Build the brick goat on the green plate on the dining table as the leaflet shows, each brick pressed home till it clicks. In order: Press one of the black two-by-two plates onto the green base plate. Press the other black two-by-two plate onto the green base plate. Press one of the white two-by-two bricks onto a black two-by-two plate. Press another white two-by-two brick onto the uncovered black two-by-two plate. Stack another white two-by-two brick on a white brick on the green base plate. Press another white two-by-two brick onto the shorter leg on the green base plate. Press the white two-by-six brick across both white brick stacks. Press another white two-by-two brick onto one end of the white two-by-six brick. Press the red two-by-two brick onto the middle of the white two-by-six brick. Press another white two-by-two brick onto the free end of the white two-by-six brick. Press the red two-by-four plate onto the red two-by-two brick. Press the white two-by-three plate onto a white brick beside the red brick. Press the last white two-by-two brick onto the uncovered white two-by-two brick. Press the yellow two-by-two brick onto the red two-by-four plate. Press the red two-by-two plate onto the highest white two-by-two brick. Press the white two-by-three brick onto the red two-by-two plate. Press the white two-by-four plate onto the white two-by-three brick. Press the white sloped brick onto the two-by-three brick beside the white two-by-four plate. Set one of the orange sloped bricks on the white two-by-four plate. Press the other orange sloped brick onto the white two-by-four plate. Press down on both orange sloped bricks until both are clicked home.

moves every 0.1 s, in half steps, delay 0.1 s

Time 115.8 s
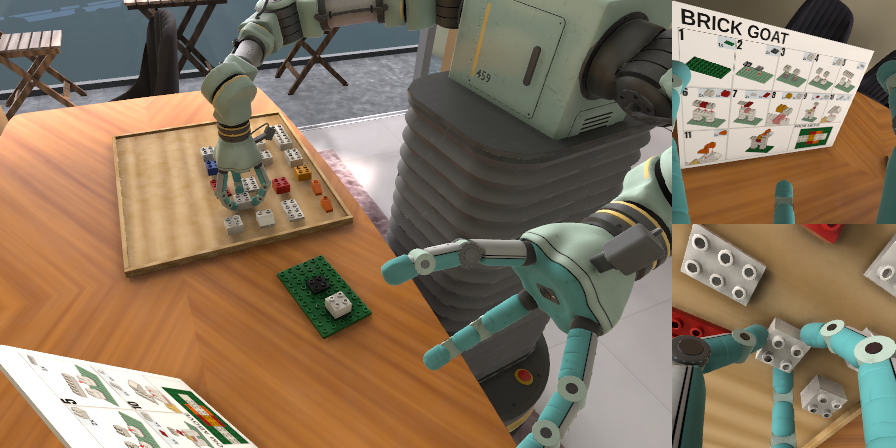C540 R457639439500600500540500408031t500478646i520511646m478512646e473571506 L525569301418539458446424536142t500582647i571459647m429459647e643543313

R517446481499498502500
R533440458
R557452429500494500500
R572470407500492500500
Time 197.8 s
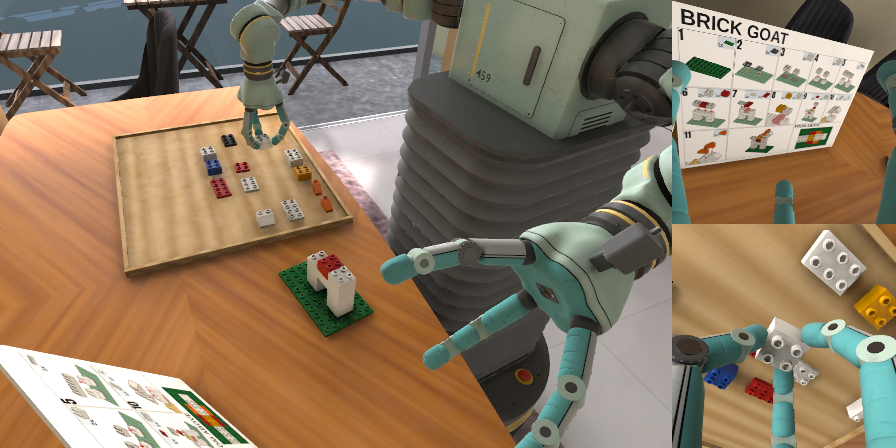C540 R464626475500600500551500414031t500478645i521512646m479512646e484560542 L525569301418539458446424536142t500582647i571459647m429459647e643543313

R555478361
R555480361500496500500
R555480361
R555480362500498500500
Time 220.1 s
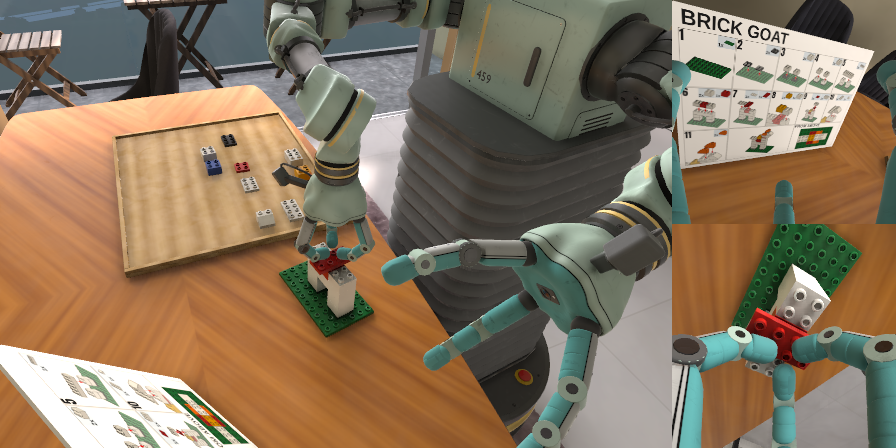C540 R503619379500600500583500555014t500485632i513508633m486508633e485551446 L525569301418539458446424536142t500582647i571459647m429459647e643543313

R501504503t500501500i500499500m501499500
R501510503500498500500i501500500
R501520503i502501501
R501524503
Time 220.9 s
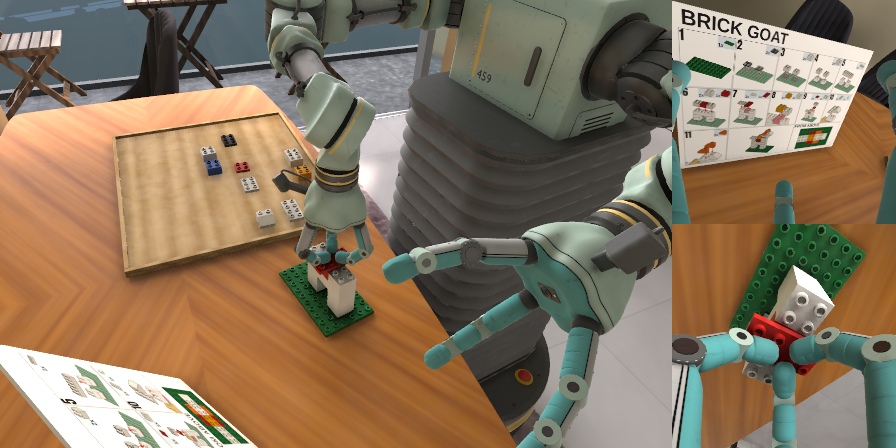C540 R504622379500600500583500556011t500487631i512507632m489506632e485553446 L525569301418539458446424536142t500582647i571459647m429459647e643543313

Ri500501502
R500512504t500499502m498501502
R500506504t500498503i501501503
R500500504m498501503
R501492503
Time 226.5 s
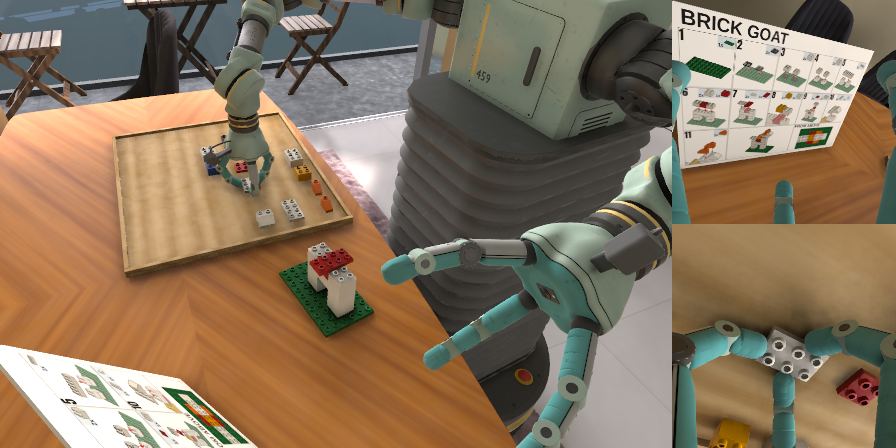C540 R458644455500600501462499592033t500477633i523513633m478512633e473555516 L525569301418539458446424536142t500582647i571459647m429459647e643544314

R502502501t500504497i492496495m508496495
Rt500504498i492496496
hold
Rt500503499i492497496m509497496
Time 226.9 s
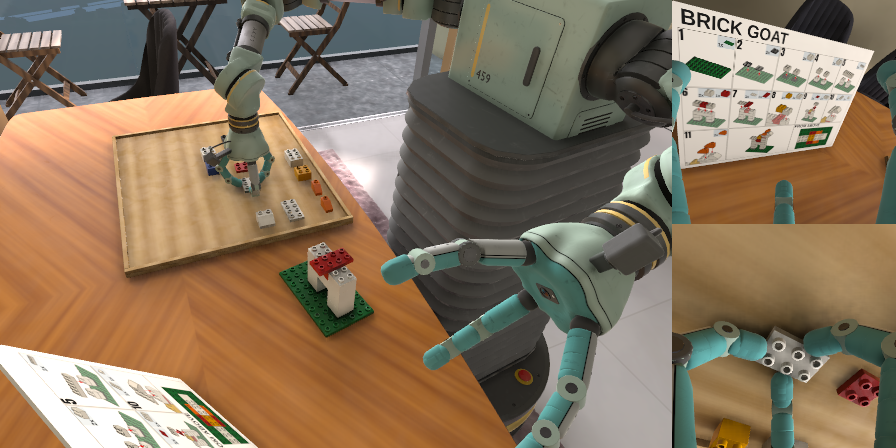C540 R458644455500600501462499593032t500478631i523511632m478510632e473555516 L525569301418539458446424536142t500582647i571459647m429459647e643544314

hold
Ri491498496m509498496
hold
hold
R501484503
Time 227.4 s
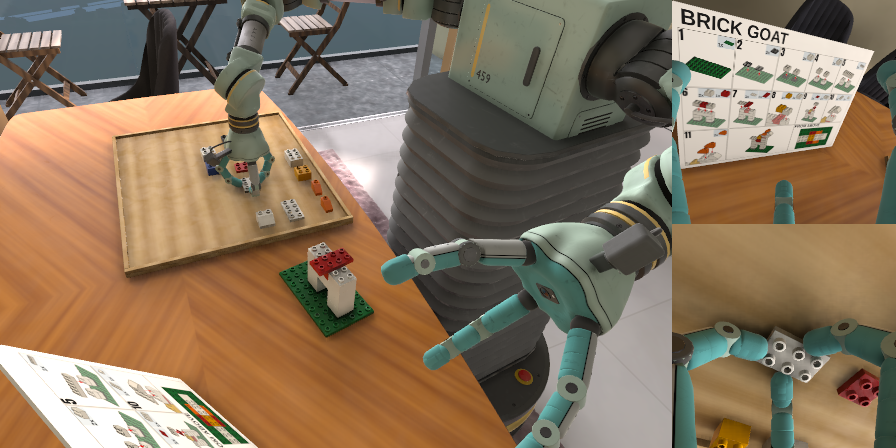C540 R458644455500600501462499592031t500478631i523511632m479510632e473555516 L525569301418539458446424536142t500582647i571459647m429459647e643544314

R503464499
R512442483
R525430463500498500500
R544432432500496500500
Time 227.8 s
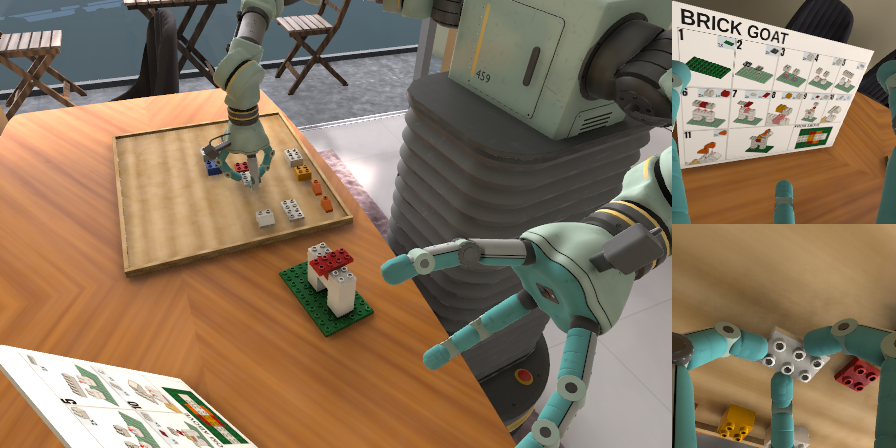C540 R459638454500600500462500593031t500478631i523511632m479510632e473552517 L525569301418539458446424536142t500582647i571459647m429459647e643544314

R559442408500494500500
R569454390500494500500
R572460383500492500500
R575462382500492500500
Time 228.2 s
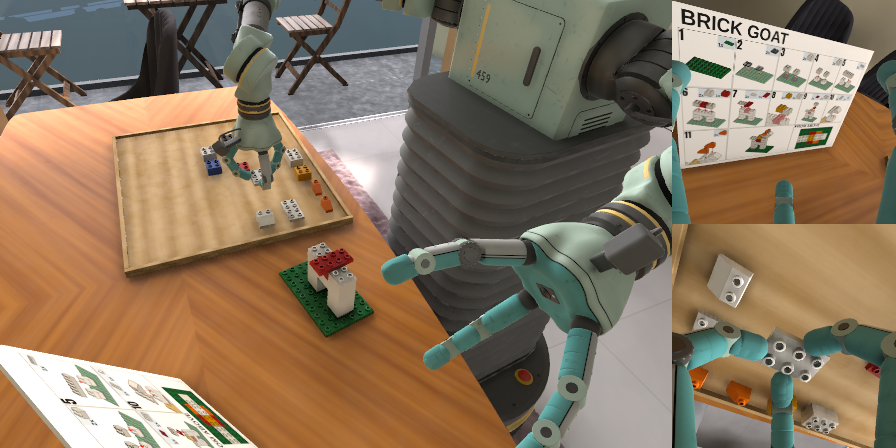C540 R467628439500600501459499591031t500478631i523511632m479510632e472547507 L525569301418539458446424536142t500582647i571459647m429459647e643544314

R575464382500490500500
R575462382500490500500
R575464380500490500500
R575464380500490500500
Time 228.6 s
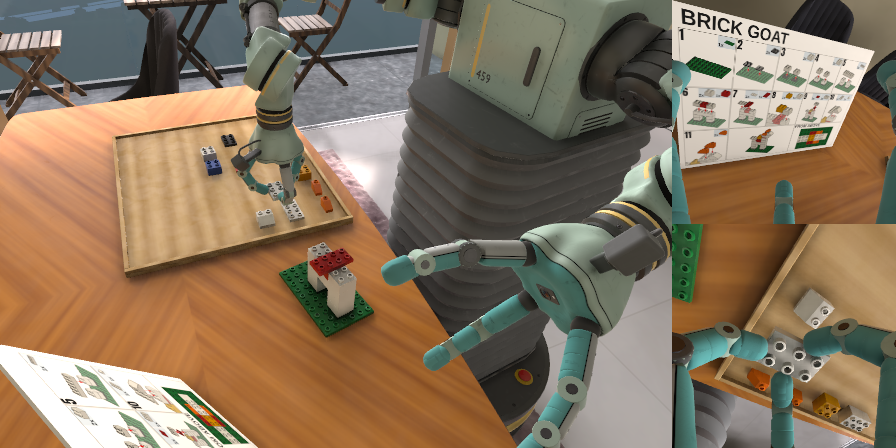C540 R479622420500600501454499589031t500478631i523511632m479510632e472544489 L525569301418539458446424536142t500582647i571459647m429459647e643544314

R575466380500490500500i490499496m510499495
R575472380500490500500t500502499
R577478381500490500500
R578486379498490499500
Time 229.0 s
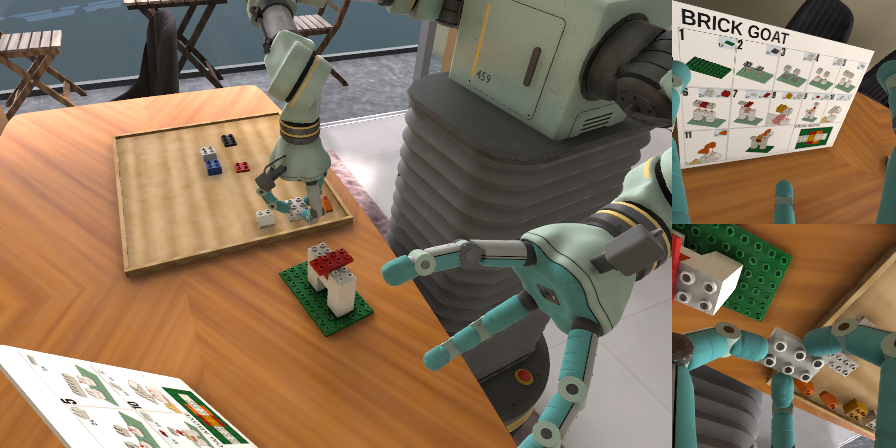C540 R491617400500600502450498586031t500478631i523512632m479511632e476541468 L525569301418539458446424536142t500582647i571459647m429459647e643544313

R578492379498492499500
R573498385498492499500
R567502394
R557512413500496500500t500501500
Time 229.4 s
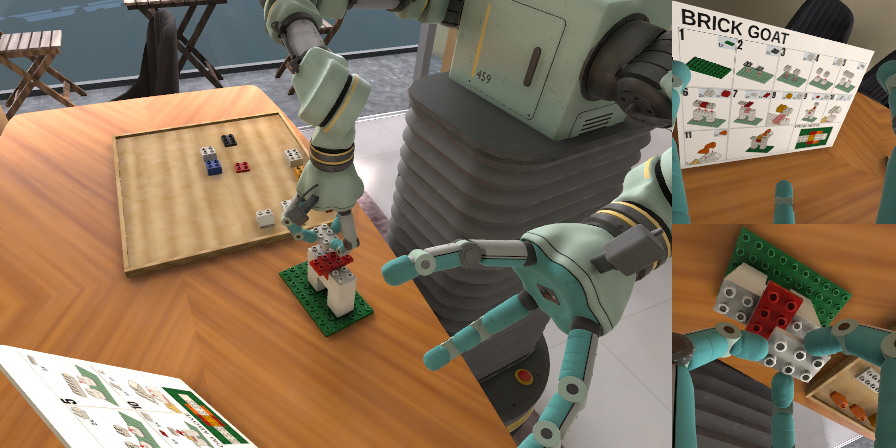C540 R503615380500600502446499584031t500478631i523512632m479511632e485541448 L525569301418539458446424536142t500582647i571459647m429459647e643543313

R546520433
R529528458
R516528478
R505522493
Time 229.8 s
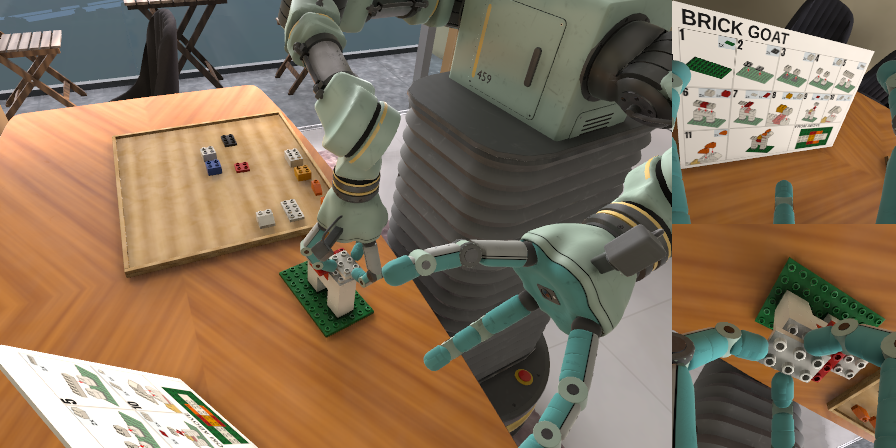C540 R510618369500600502444498583031t500478631i523512632m479511632e493544436 L525569301418539458446424536142t500582647i571459647m429459647e643543313

R502512501497500501500
hold
hold
hold
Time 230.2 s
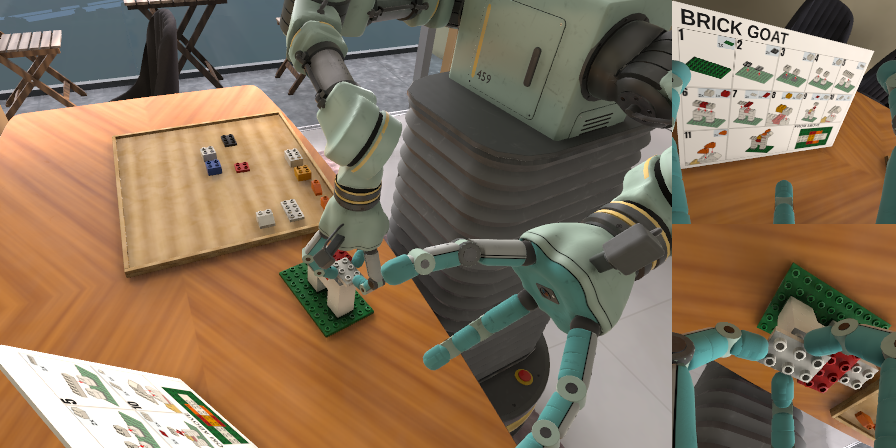C540 R510620369500600501445499583031t500478631i523512632m479511632e494546435 L525569301418539458446424536142t500582647i571459647m429459647e643543313

R501504503
R501508503497500501500
R501512503
R501514503
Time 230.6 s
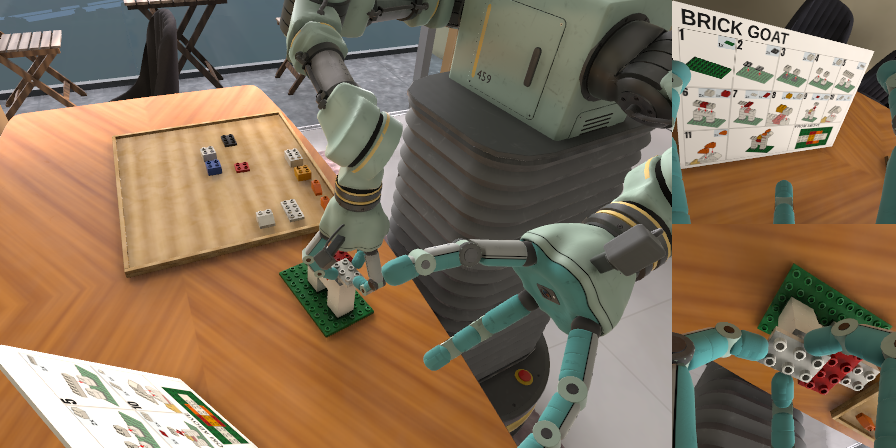C540 R510621369500600501444499583031t500478631i523512632m479511632e494546435 L525569301418539458446424536142t500582647i571459647m429459647e643543313

R499514502
hold
R498508504
R499504506
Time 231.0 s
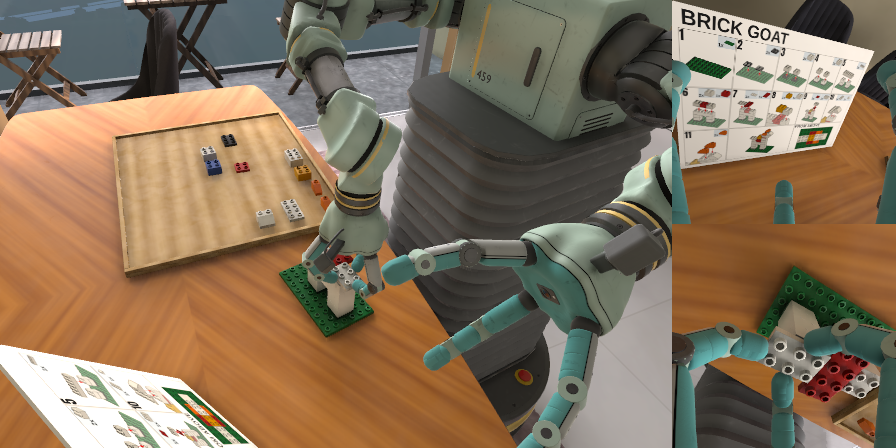C540 R510622368499600500445499583031t500478631i523512632m479511632e494547435 L525569301418539458446424536142t500582647i571459647m429459647e643543313

R501506507m510499496
R503506508i489499495
hold
R500506504t500502499i492497496m508497496
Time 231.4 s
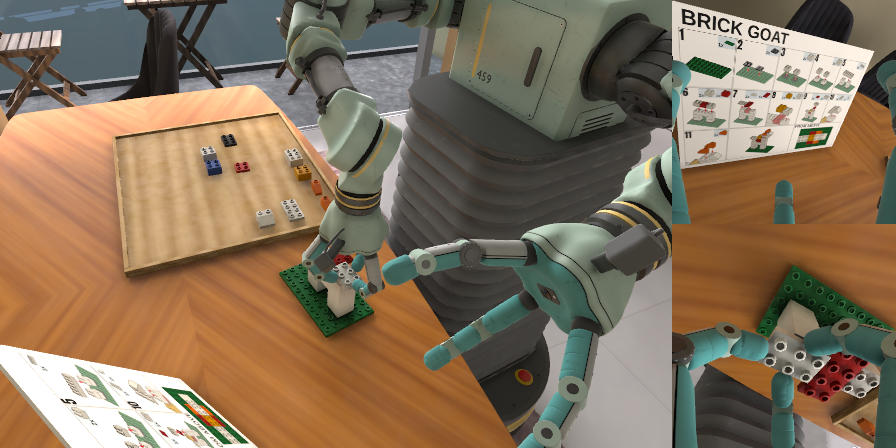C540 R510623369499600500444499583031t500478631i523512632m479511632e493547435 L525569301418539458446424536142t500582647i571459647m429459647e643543313

hold
R501502503
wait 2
Rt500501499i496499498m504499498
Rt500499500i499500500m501500500
Rt500498500i501501500m499501500
Rt500497500i503502500m497502500
Rt500496500i504502500m496502500
Rt500496500i503502500m497502500
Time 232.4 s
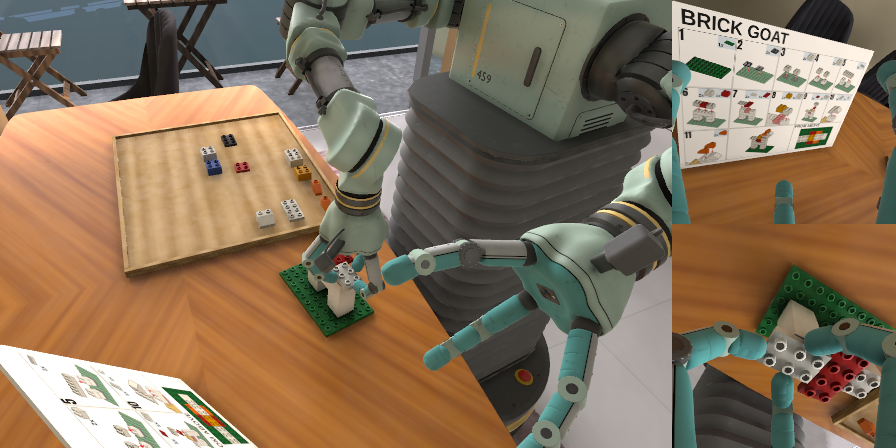C540 R510623369499600500444499583034t500476631i524512632m478511632e493547435 L525569301418539458446424536142t500582647i571459647m429459647e643543313

Rt500496501i500501500m498502500
Ri499501500
hold
Rm500501500
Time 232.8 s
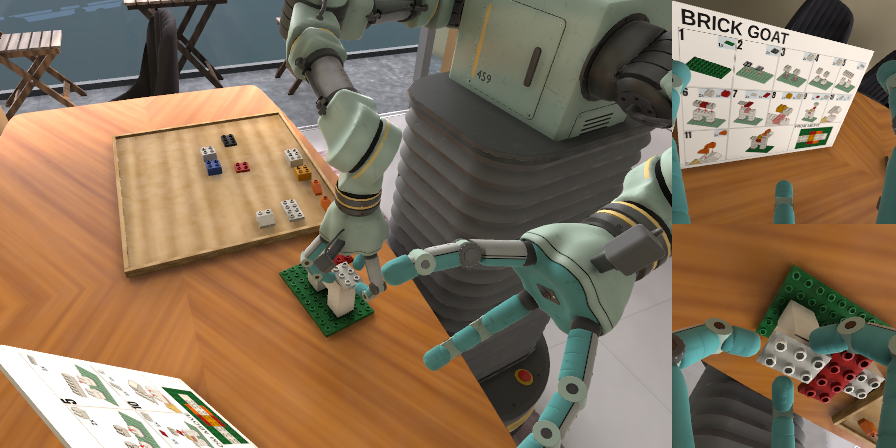C540 R510623369499600500444499583042t500471632i525514632m475514632e493547435 L525569301418539458446424536142t500582647i571459647m429459647e643543313

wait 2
R498494504
R498478506
R493472512
R488476523
R487488525501500498500
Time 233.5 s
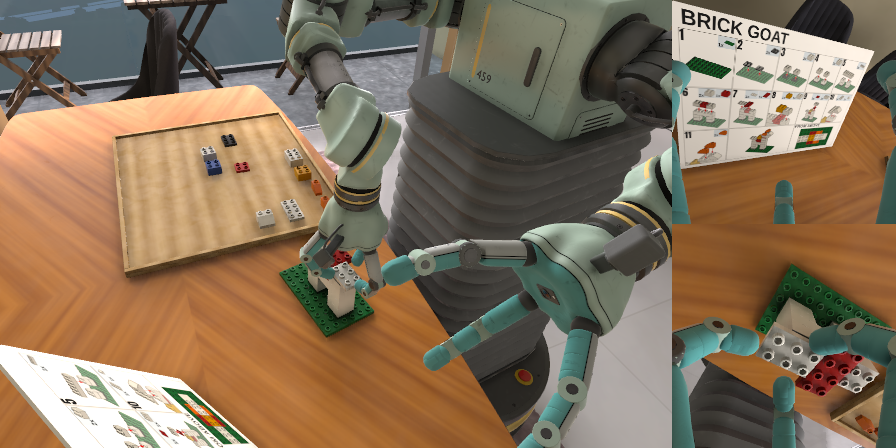C540 R510620369499600500445499583042t500471632i525514632m475514632e493546436 L525569301418539458446424536142t500582647i571459647m429459647e643543313

R489496519
hold
hold
hold
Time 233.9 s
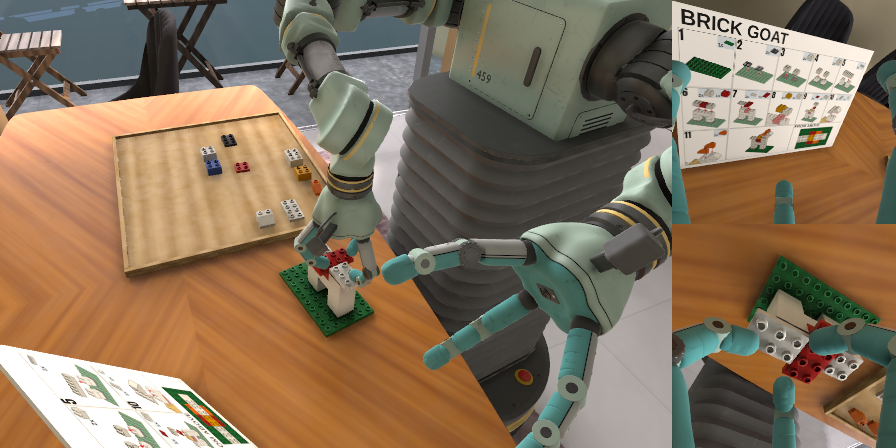C540 R508619372500600500445500583042t500471632i525514632m475514632e491544439 L525569301418539458446424536142t500582647i571459647m429459647e643543313

Rt500505500i496498500m503498500
Rt500512500i490495500m510494500
Rt500512500i490495500m510494500
Rt500510500i490494500m510494500
Rt500499499i497498498m503498498
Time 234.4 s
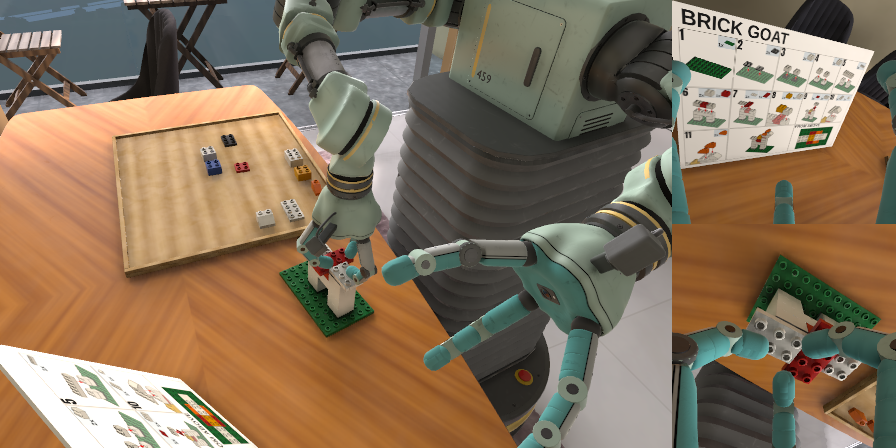C540 R508619372500600501445500583025t500481633i518511633m482510633e491544439 L525569301418539458446424536142t500582647i571459647m429459647e643543313

Rt500505495i489493492m511494492
Rt500502500i498499500m502499500
Rt500506497i491495495m509495495
Rt500499503i503502504m497502504
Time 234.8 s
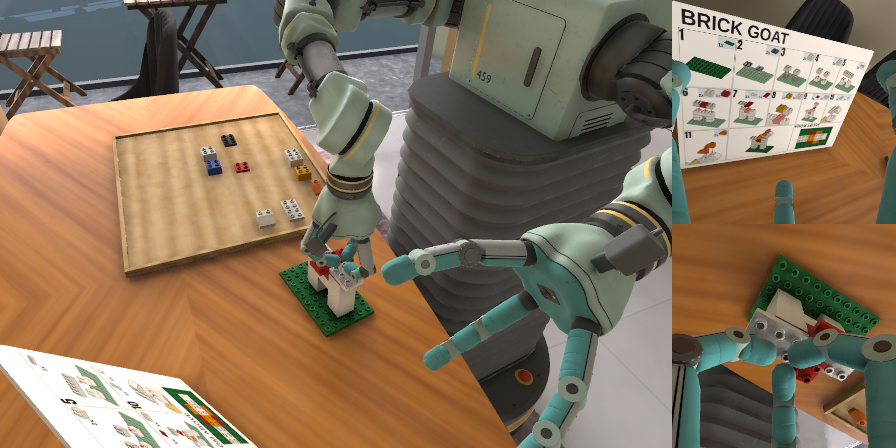C540 R508619372500600501445500583008t500486630i509505628m491505628e491544439 L525569301418539458446424536142t500582647i571459647m429459647e643543313

Rt500503499i496498499m504498499
R501502503t500498503i504503504m496503504
R501510503
R501518503497500501500
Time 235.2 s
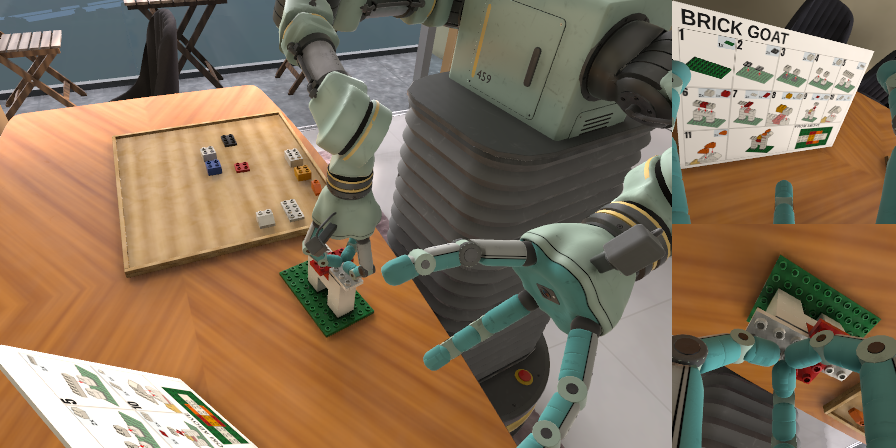C540 R508619372500600501445500583005t500488631i508505630m492505630e491544439 L525569301418539458446424536142t500582647i571459647m429459647e643543313

R500524504m498501501
R500522504
R500520504
R500522504i501500501
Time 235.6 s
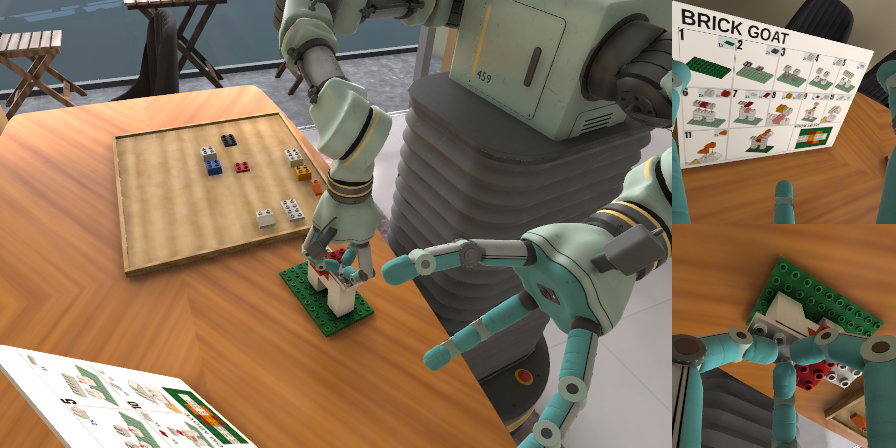C540 R508621372500600500444500583011t500486632i511507632m489507632e491546439 L525569301418539458446424536142t500582647i571459647m429459647e643543313

Rm499500501
hold
R501510503
R501506503t500499502i502500502m498501502
R501500503
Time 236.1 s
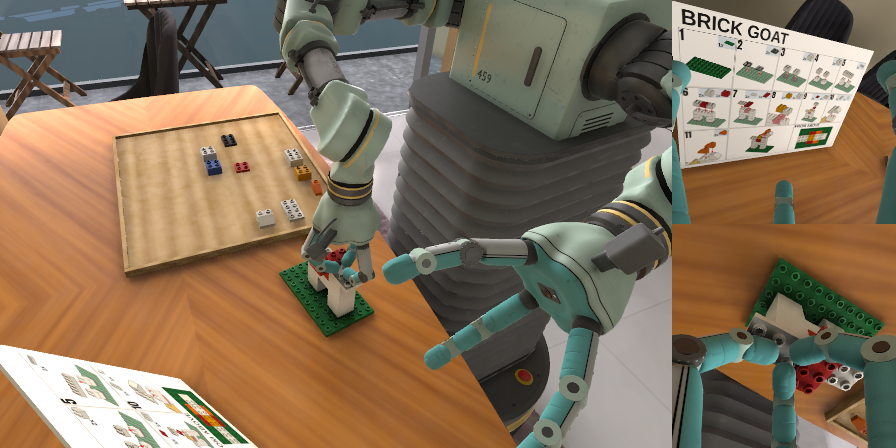C540 R508622372500600499445500583010t500487632i511507631m489507631e491547439 L525569301418539458446424536142t500582647i571459647m429459647e643543313

R501490503
R500470504i502501502m498501503
R500452504t500499501m499500501
R500456504t500500499i499500500m501500500
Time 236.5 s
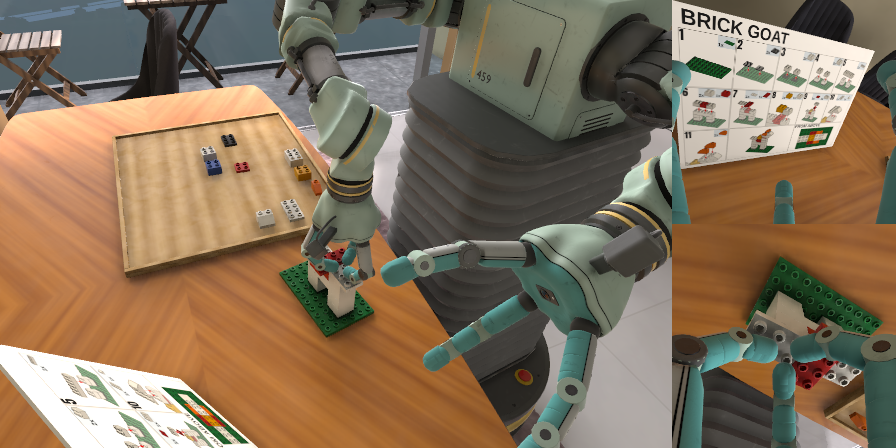C540 R508619372500600500444500583013t500486633i513507633m487508634e491545439 L525569301418539459446424536142t500582647i571459647m429459647e643543313

Ri499500499
Rm501500499
R501498503
hold
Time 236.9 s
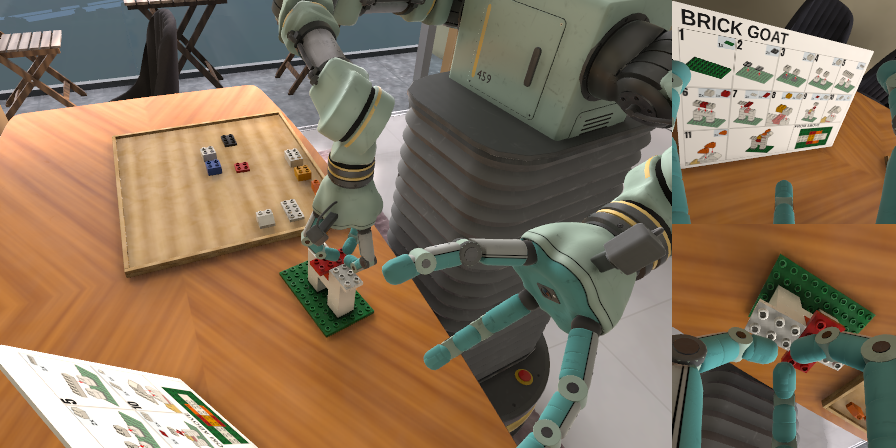C540 R508615372500600500445500583012t500486632i512507633m488507633e491542440 L525569301418539458446424536142t500582647i571459647m429459647e643543313

hold
Rt500497502i502501502m498501502
Rt500483511i515508511m485508511
Rt500461517i536521517m464521517
Rt500444513i547527513m453527513
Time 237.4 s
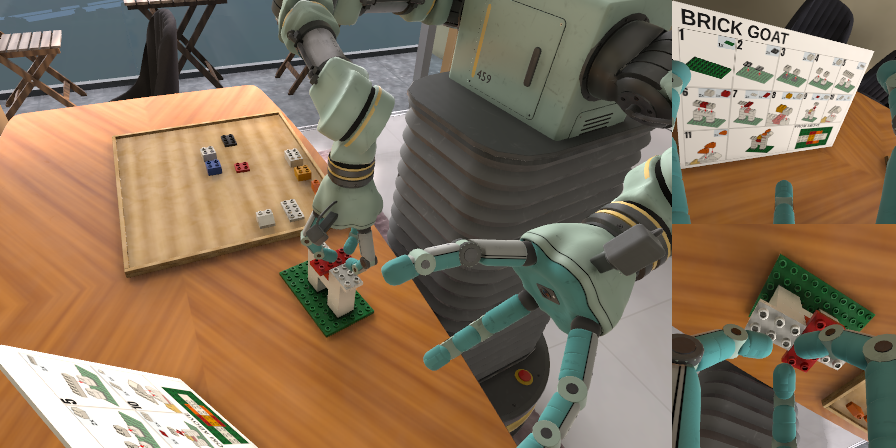C540 R508615372500600500445500583029t500477639i519511639m481511639e491541440 L525569301418539458446424536142t500582647i571459647m429459647e643543313

Rt500450504i543525504m458524504
Rt500468497i529517497m471517497
hold
Rm493504498
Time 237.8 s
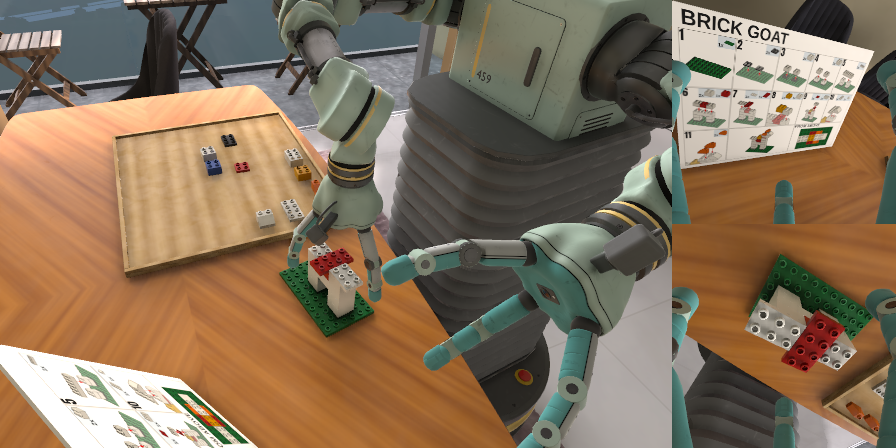C540 R508615372500600500445500583141t500420648i567539648m433539648e491541440 L525569301418539458446424536142t500582647i571459647m429459647e643543313

Rm498501499
R497494507500502500500t500512500i493496500m507496500
R490482518500506500500t500515500i490494500m510494500
R475474539500512500500t500512500i490494500m509494500
